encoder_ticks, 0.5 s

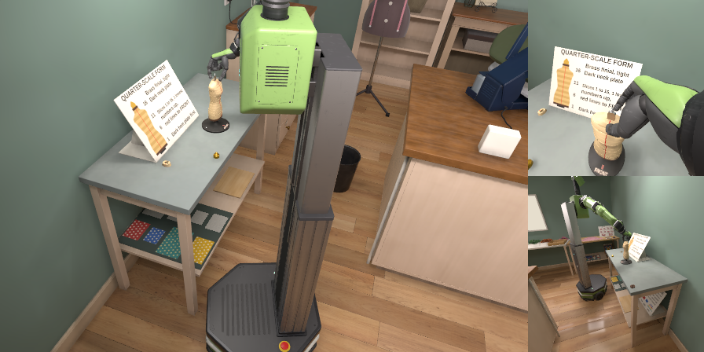R joints -44 72 35 60 105, 213 -678 1032, 23 41 -88, 92 -38 7, 20, tips 15 22 124, 15 68 125, 7 45 63, -10 43 56. Torso joints 895. Base. Camera 166 950 1811, -10 -76 -64, -100 8 6
1550,2868,2450,2735,3248,20,15,22,124,15,68,125,7,45,63,-10,43,56,895,0,0,2048

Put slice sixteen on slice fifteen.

1504,2899,2378,2708,3352,32,15,14,124,15,79,125,7,44,74,-10,41,65,893,0,0,2048
